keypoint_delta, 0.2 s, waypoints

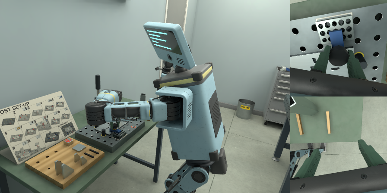R 176 512 1613, -13 99 4, 31 0 95, 81. L -152 647 1144, 0 100 0, -78 0 -63, 35. Base. Camera 719, 2 35 94, 100 -6 0

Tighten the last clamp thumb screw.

R500500500 L500501500484499502512499496 B500500500
